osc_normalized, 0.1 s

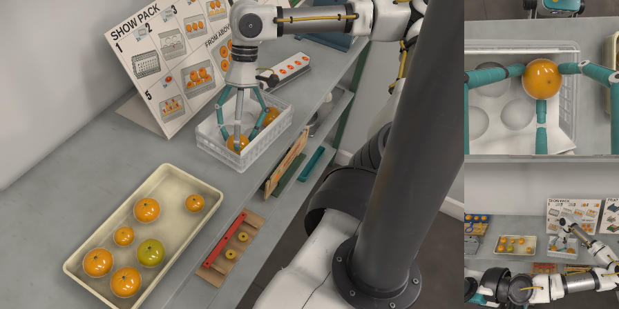R 411 -319 884, -21 35 -91, 52 83 20, 50, tips 0 -31 199, 27 16 199, -28 16 199. Base. Camera 15 230 1628, 39 -52 -76, -79 -61 1

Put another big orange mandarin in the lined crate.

[0.000, 0.000, 0.000, 0.000, 0.000, 0.000, 0.52, 0.000, -0.032, 0.006, 0.041, 0.022, 0.009, -0.041, 0.025, 0.009, 0.000, 0.000, 0.000]
